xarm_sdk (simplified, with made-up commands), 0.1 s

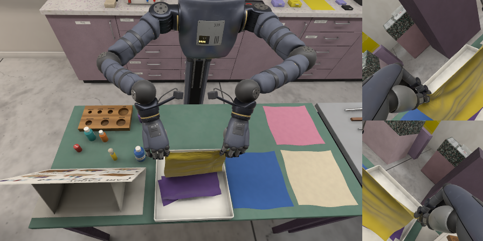R 671 -222 225, 5 7 -100, 97 23 7, 0, tips 14 50 123, 22 52 126, 3 45 124, -13 47 122, -28 49 109. L 673 -13 223, 5 -7 -100, -97 24 -7, 0, tips 16 -47 124, 23 -54 127, 3 -46 125, -13 -47 122, -27 -49 109. Base. Camera 978 -198 826, -59 6 -80, 6 100 3
right.set_servo_cartesian([671.2, -221.6, 224.7, 176.0, -3.4, 103.3])
right.set_gripper_position(0)
right.move_thumb(13.6, 49.7, 123.5)
right.move_index(22.3, 52.4, 126.3)
right.move_middle(3.2, 45.3, 124.5)
right.move_ring(-12.7, 47.1, 122.0)
right.move_little(-27.9, 48.9, 109.2)
left.set_servo_cartesian([673.4, -13.1, 223.1, -176.1, -3.3, -104.2])
left.set_gripper_position(0)
left.move_thumb(16.1, -47.3, 124.4)
left.move_index(23.0, -53.6, 126.7)
left.move_middle(3.4, -46.1, 125.2)
left.move_ring(-12.9, -46.9, 122.0)
left.move_little(-27.1, -49.1, 109.5)
base.move(0.0, 0.0, 0.0)

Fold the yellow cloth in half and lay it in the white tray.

right.set_servo_cartesian([684.1, -223.8, 212.5, 175.5, -3.0, 103.4])
right.move_thumb(20.4, 86.0, 101.6)
right.move_index(18.5, 27.7, 114.4)
right.move_middle(5.3, 35.3, 118.4)
right.move_ring(-12.7, 47.0, 122.0)
right.move_little(-27.8, 48.8, 109.2)
left.set_servo_cartesian([685.9, -12.3, 211.9, -175.2, -2.9, -104.8])
left.move_thumb(20.1, -84.6, 102.6)
left.move_index(18.0, -27.7, 114.1)
left.move_middle(4.9, -35.4, 119.1)
left.move_ring(-12.9, -47.6, 122.0)
left.move_little(-27.0, -49.1, 109.5)
